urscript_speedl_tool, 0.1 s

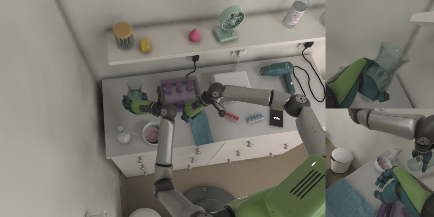R 146 1162 463, -5 100 -2, -92 -6 -39, 13, tips 15 32 124, 24 60 125, 6 60 125, -10 40 66, -21 39 59. L -127 1072 544, -30 59 75, 95 11 29, 76, tips 14 -3 125, 21 -95 126, 4 -93 126, -13 -96 122, -28 -94 107. Camera 1272, 1 91 41, 100 -1 0

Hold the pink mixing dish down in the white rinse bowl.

speedl(in_tool([-0.026, 0.196, 0.036, 0.00, 0.00, 0.00]), a=5) # right
rq_move(221) # right
set_thumb([0.000, 0.000, 0.000]) # right
set_index([0.000, 0.000, 0.000]) # right
set_middle([0.000, 0.000, 0.000]) # right
set_ring([0.000, 0.000, 0.000]) # right
set_little([0.000, 0.000, 0.000]) # right
speedl(in_tool([-0.061, -0.012, -0.230, 0.17, -0.21, 0.13]), a=5) # left
rq_move(93) # left
set_thumb([0.000, 0.000, 0.000]) # left
set_index([0.000, 0.000, 0.000]) # left
set_middle([0.000, 0.000, 0.000]) # left
set_ring([0.000, 0.000, 0.000]) # left
set_little([0.000, 0.000, 0.000]) # left
